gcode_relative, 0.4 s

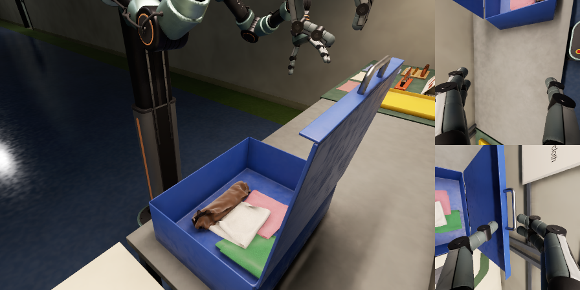R 753 -217 1402, 61 26 -74, 77 0 64, 32, tips 0 -25 145, 12 24 146, -12 23 147. L 499 299 1196, 45 -26 -85, -88 0 -47, 126, tips 0 75 146, 12 -74 147, -12 -74 147. Base. Camera 895 -667 1458, -56 63 -54, 75 66 0

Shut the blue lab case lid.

T1 G91 G1 X16.9 Y4.9 Z-11.4 A0.0 B0.2 C-0.5 S32.3
T2 G91 G1 X0.4 Y0.5 Z-0.3
